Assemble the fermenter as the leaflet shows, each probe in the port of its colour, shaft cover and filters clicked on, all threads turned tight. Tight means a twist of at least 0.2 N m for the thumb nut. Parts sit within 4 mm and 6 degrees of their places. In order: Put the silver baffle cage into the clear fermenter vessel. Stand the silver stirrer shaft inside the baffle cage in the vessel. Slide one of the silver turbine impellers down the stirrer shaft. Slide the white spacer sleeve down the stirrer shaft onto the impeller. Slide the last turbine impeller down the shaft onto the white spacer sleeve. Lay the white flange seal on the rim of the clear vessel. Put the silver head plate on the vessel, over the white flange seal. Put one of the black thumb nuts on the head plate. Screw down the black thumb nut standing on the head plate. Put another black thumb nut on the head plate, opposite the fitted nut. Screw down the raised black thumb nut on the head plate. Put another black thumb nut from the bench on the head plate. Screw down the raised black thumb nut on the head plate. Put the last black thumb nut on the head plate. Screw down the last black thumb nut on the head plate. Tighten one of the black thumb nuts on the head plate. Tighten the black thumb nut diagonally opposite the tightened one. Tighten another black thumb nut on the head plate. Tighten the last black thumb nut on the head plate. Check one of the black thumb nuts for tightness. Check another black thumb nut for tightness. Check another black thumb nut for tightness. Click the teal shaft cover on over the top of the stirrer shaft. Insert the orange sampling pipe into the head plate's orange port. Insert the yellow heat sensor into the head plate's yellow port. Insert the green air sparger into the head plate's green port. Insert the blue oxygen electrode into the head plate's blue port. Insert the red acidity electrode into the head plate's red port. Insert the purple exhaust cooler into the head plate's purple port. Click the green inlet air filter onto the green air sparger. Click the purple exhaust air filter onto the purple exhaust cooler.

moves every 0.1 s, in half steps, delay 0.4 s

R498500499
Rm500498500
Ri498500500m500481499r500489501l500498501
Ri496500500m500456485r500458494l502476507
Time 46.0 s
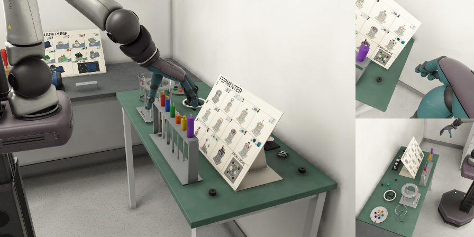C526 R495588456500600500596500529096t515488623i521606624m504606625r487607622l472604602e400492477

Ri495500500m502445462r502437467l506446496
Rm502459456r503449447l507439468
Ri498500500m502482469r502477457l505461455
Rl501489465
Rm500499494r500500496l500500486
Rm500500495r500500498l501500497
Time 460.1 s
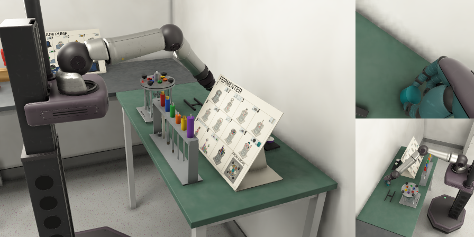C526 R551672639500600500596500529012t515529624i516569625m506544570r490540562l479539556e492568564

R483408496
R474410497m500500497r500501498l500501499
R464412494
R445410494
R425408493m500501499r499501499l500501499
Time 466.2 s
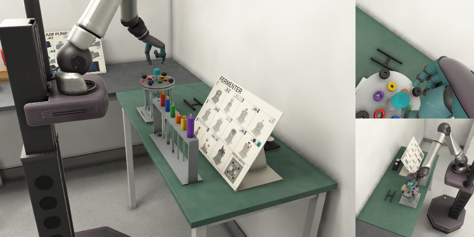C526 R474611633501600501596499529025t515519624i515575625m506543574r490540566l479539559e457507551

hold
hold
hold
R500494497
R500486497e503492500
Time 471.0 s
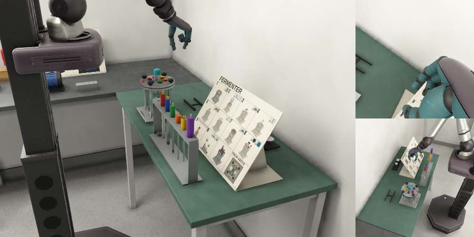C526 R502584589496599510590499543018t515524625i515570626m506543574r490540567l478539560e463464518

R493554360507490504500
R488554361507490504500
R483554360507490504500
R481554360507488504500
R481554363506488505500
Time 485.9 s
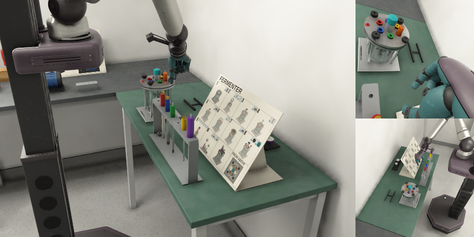C526 R496610567488599504523499597018t515524624i515570626m506543574r490541566l479540559e477493486

R518500346496500492500e411512429
R519500348496500492500
R518504352496500492500
R517510363498500493500
R513522399497500495500
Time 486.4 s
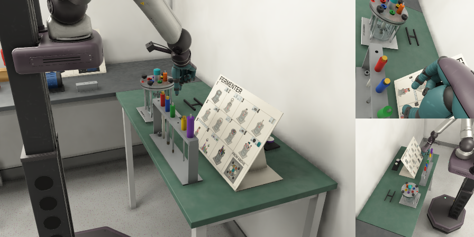C526 R501610537494600502523499597018t515524624i515570626m506543574r490541566l479540559e460494466

R507532438
R502528473
hold
hold
R497502500
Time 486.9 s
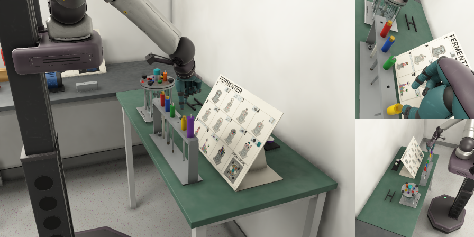C526 R505612511499600501523499597018t515524624i515570626m506543574r490541566l479540559e446498455

hold
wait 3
R497498503
R498498506
hold
hold
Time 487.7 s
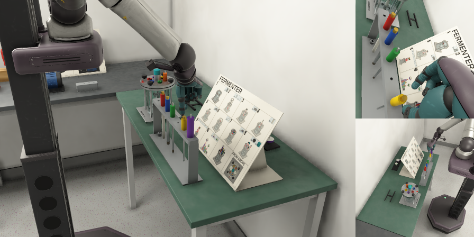C526 R505615509499600500523500597018t515524624i515570626m506543574r490541566l479540559e446501454

R497500503
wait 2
R496514502
R496528502501500498500
R496540502
R499542502t500505500i500493500
R499540502
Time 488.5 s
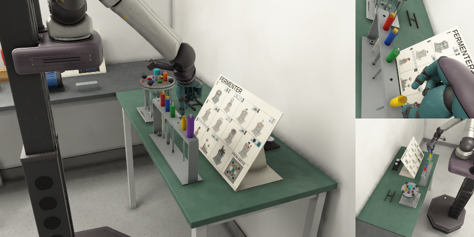C526 R505615509499600500523500597018t515524624i515570626m506543574r490541566l479540559e446501454

R499534502t500505500i501493500
Rt500504500i501493500
R497512500t500504500i501493500
Rt499501500i500493499
Rt500504499i501494498
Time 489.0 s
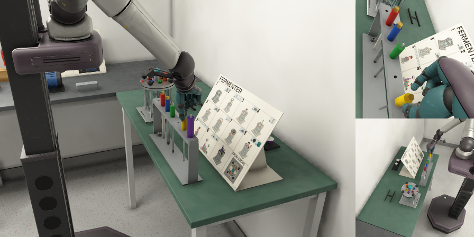C526 R505622509500600501523499597012t515527624i515565626m506543574r490541566l479540559e448507453

Rt501510497i502489496m500500497r500500498l500500498
Rt502516495i503486494r500500497
Rm500500497l500500497
R499500502t501514496m500500497r500500497
R499496502i501486495m500500497r500500497l501501498
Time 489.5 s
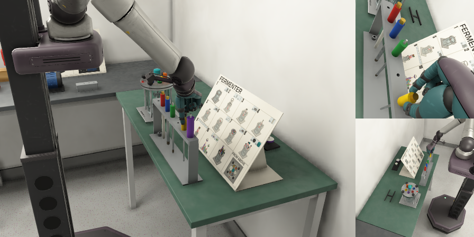C526 R505625509500600501523499597007t515529625i516559626m506543574r490541566l479540559e449509452

R499478502m500500497l501501498
R499454502t502513496m500500497r500500497l500501498
R499430502
R496416502m500500497r500501497l500500498
R496410502
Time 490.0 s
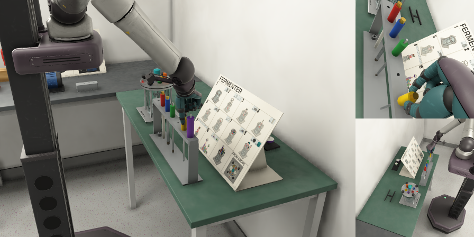C526 R505625509500600501523499597006t515531624i517559625m506543569r490541561l479540556e449509452

R496408502m500500497l500501498
R497406503m500501498r499501498
R499406502
R497406500
R496408502
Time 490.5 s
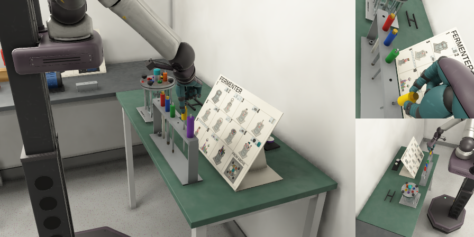C526 R505613509500600500523500597006t516531624i516559625m506543565r490541558l479541552e445500454

R496408505500498500500
R495408512
R494412523500494500500
R491416539500492500500
R486424564500486500500
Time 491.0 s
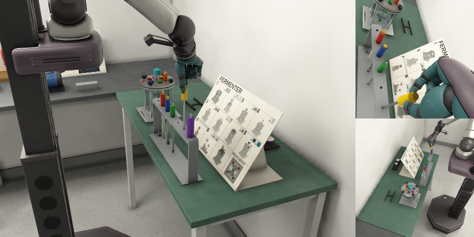C526 R505595509500600500523500597006t516531624i516559625m506544563r490542556l478542551e438487458

R483434587500480500500
R478452614502474501500
R476468633502470501500
R473480643500468500500
R472488648500466500500
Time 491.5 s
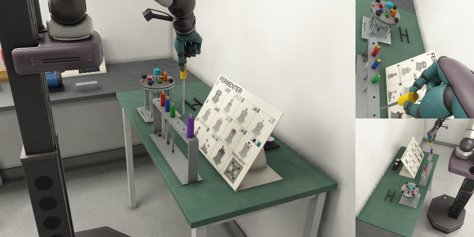C526 R504578514501600500519500598006t516531624i516559625m506544563r490542556l478542551e432477465

R470490649500466500500
R470492649500466500500
R470492649500466500500
R470492649500466500500
R470492649502466501500
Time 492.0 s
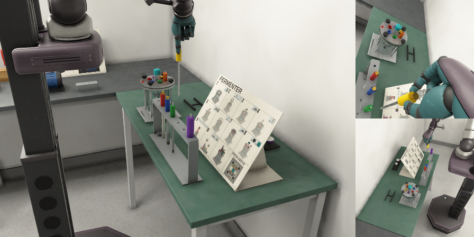C526 R500571538500600500500500600006t516531624i516559625m506544563r490542556l478542551e440473472

R470492649503466500500
R469492648503466500500
R469492648501466498500
R469492648501466498500
R469492648500466500500
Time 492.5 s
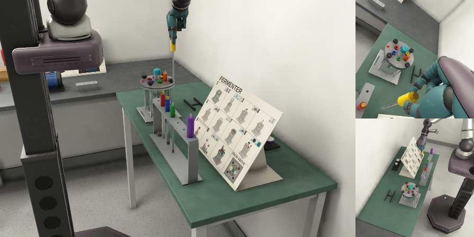C526 R494570567499600500477500597006t516531624i516559625m506544563r490542556l478542551e456472484

R469492648500466500500
R470490649500466500500
R470492649501466498500
R470496646501466498500
R471512642503468500500
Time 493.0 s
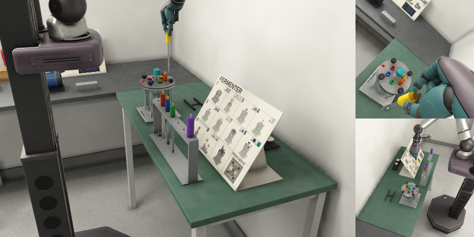C526 R489569596500600500455500589006t516531624i516559625m506544563r490542556l478542551e472476503

R472534632503470500500
R478566606501476498500
R483588574500482500500
R490588541
R493572518
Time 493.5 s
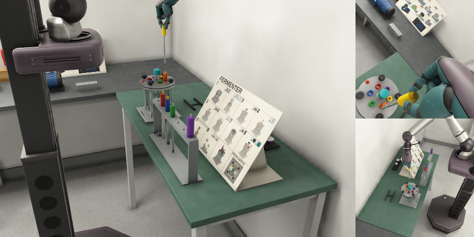C526 R484568625499600500436500577006t516531624i516559625m506544563r490542556l478542551e483483527

R496544505
Rt500514496m500501499r500501500
hold
R497500497501500498500
hold
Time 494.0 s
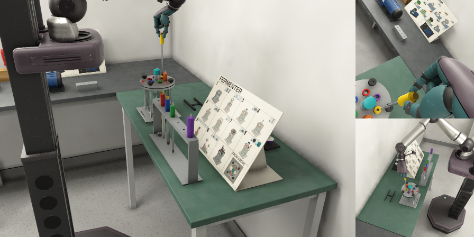C526 R481583641499600499427500568006t516531624i516559625m506544563r490542556l478542551e489496544

hold
R499508494
R499520492
R499528492
R499532494
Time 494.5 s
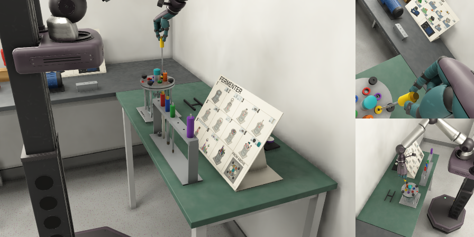C526 R481586641499600500427500568007t515531624i516559625m506545562r490543556l478542551e490497545

R499540494
R498552496
R498574496
R497594497
R498606499
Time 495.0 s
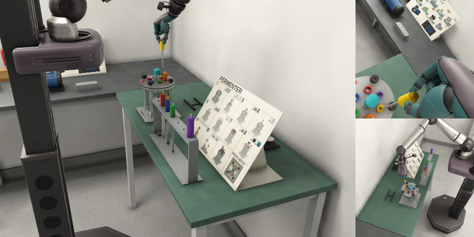C526 R481589640500600500427500568007t515531624i516559625m506545562r490543556l478542551e491499545

R500610497
R498598496
R498582496
R497560497
R498544496t502514496i502487496
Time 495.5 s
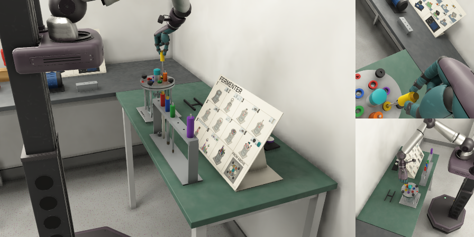C526 R481604640499600500427500568007t515531624i516559625m506545562r490543556l478542551e494508548

R498526496
hold
hold
hold
hold
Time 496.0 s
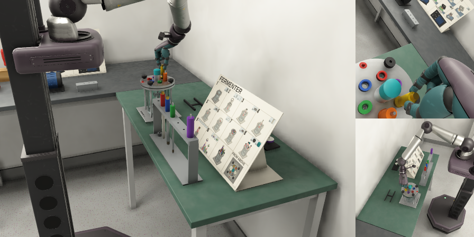C526 R481620640499600500427500568007t515531624i516559626m506545562r490543556l478542551e495518551

hold
hold
R499500494
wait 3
Rt502510497i502488496
Rt501504499i501496499
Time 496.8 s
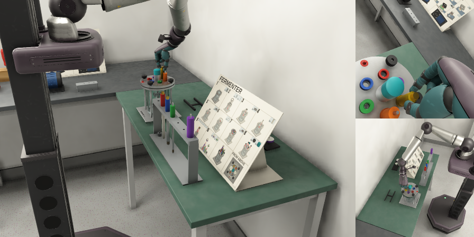C526 R481621640500600500427500568006t515531624i516560626m506545562r490543556l478542551e496520551

R501498496t500499500i500501500
Rt500497500i500503500
Rt500495500i499504500
Rt500495500i499507499m500500502r500499504l500500502
R497498497t500499500i499505499m500497505l501498505
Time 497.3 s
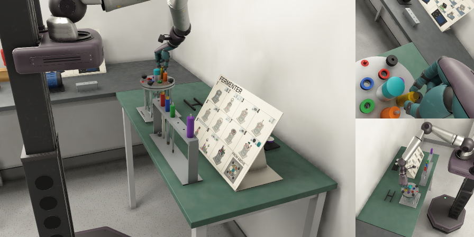C526 R481621640500600500427500568007t515531624i516560626m506545562r490543556l478542551e496520551

Rm500499506r500497504l500499503
Ri500499500m500499508r500499505l501498505
Ri500499500r500499505
R500496497m500500505
R500478497r500500502l500500502
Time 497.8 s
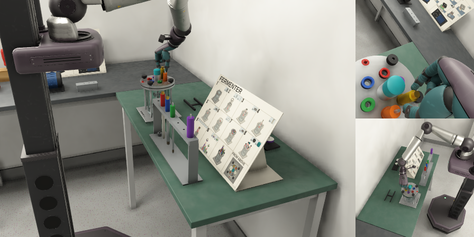C526 R481621640500600500427500568015t515526624i515567625m506545564r490542559l478541553e496520551

R500460497
R497448497502500501500m500500501r500500501
R497448497
R498462496
hold
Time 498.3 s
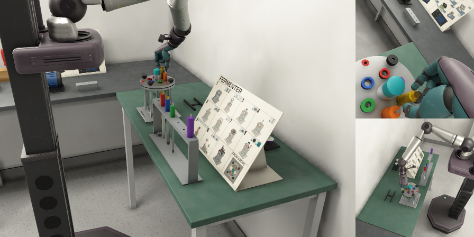C526 R481621640500600500427500568013t515527624i515567625m507543573r490540565l479539559e496519551

hold
hold
hold
R500480487500502500500t500497500i500503500
R503464471499506502500
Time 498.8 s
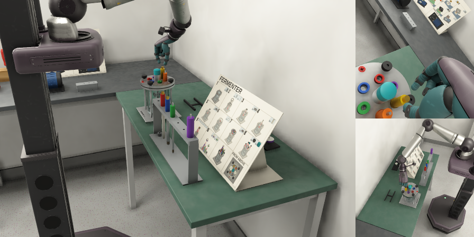C526 R481613639499600501427499568013t515527624i515567625m507543574r490540566l478539559e495514549

R508464437499518504500i500502500
R513474399496528507500
R519490370497536510500
R520496356497540510500
R521500352497542510500
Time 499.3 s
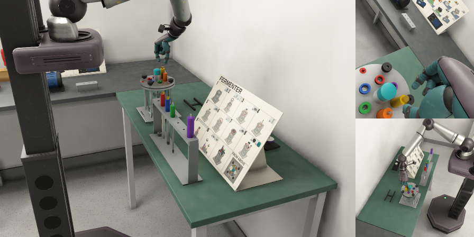C526 R481610638499600500428499570017t515525624i515570625m507543574r490540566l478539559e495512547

R520500350497542510500
R521502349497542510500
R519502348495542512500
R519502348495542512500
R519502348495542512500
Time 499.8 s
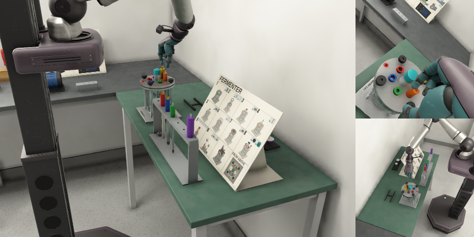C526 R485608613493600499447497585018t515524624i515570625m507543574r490540566l478539559e495504526

R520502350497542510500
R522502350497542510500
R520502350497542510500
R520502350495542512500
R520502350495542512500
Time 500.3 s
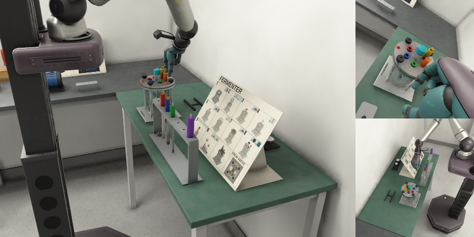C526 R490608584485599500474496596018t515524624i515570625m507543574r490540566l478539559e488500499

R520502350495540512500
R519506357497540510500
R516512371495536509500
R508524405498526506500
R503532443497516503500
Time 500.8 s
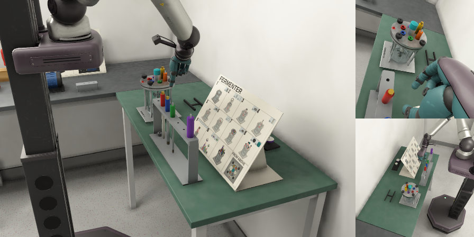C526 R494609555478598503502497600018t515524624i515570625m507543574r490540566l478539559e473497477

R498528475
hold
hold
hold
R497500500
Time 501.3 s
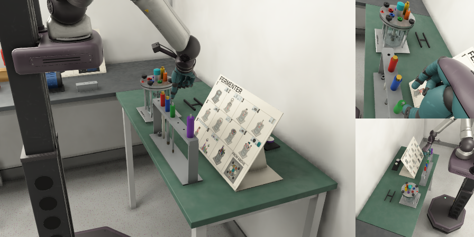C526 R496612535475597506522499598018t515524624i515570625m507543574r490540566l478539559e462498465

hold
hold
hold
R496498502
R495498503
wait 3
R499500502
hold
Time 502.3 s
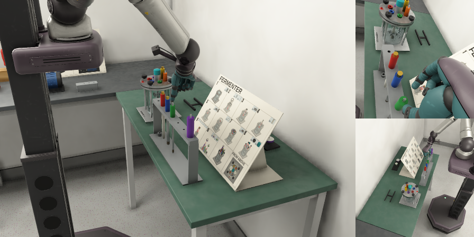C526 R496614534475597506522500597018t515524624i515570625m507543574r490540566l478539559e462499465

hold
R496514499
R494528501
R493540499
R493542502t500504500i500496500
R493540502
R493534502t500504500i500496500
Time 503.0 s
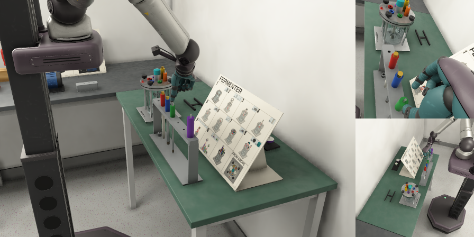C526 R496615535475597506522500597018t515524624i515570625m507543574r490540566l478539559e463500465

R494522501t500504500i500496500
R496512502500500500500i500496500
Rt500503500i500496500
Rt500503500i501495500
Rt500501500i501495500
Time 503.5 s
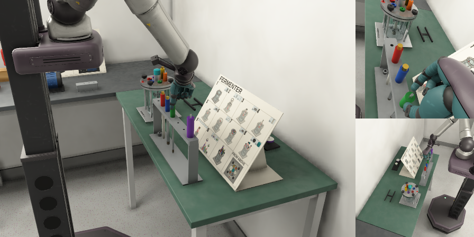C526 R495623535475597506522500597012t515528624i515566625m507543574r490540566l478539559e465506464

Ri500498499
Rt501508498i501494498m500500498r500500499l501500499
Rt501514496i501489496m500500497r500500497l501500497
R497494500t501515496i502488496m500500497
R497476500t501514496i502487496m500500497r500500497l501500497
